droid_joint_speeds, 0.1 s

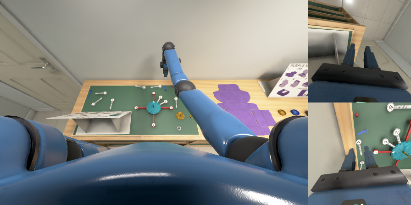R joints -11 55 44 0 -99 -86, 705 -97 194, 0 1 -100, -99 -12 0, 28. L joints 71 0 138 0 -111 -69, 200 566 237, 14 42 -89, -8 91 42, 28. Torso joints 743. Base. Head 0 62. Camera 95 -10 830, 47 1 -88, 0 -100 -1

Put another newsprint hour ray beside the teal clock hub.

[0.09, -0.06, 0.10, 0.05, -0.03, -0.08, 0.70, -0.07, -0.09, 0.20, -0.05, -0.07, 0.04, 0.70, 0.000, 0.007, 0.193, 0.03, 0.00, 0.00]
